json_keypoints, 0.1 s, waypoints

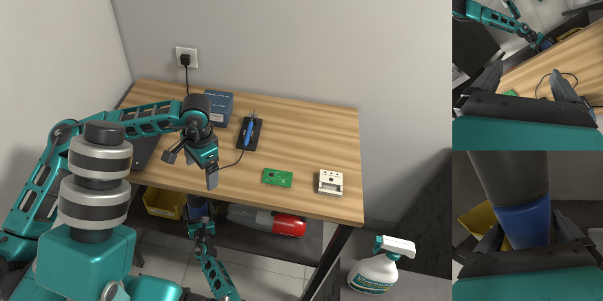R 539 -11 580, 90 41 -14, 42 -91 1, 92. L 400 -92 1004, 0 0 -100, 67 75 0, 90. Camera -86 -272 1668, 65 15 -75, 23 -97 0
{"right": {"points": [431.2, -59.9, 596.4, 515.9, 40.5, 579.1, 562.7, -61.5, 580.2]}, "left": {"points": [400.2, -91.7, 1123.9, 436.4, -51.0, 1003.6, 363.1, -133.0, 1004.1]}}

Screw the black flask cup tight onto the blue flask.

{"right": {"points": [398.1, -74.9, 601.3, 482.6, 25.8, 584.2, 529.6, -76.1, 585.1]}, "left": {"points": [399.8, -91.4, 1124.4, 435.3, -50.3, 1004.0, 363.2, -133.4, 1004.7]}}
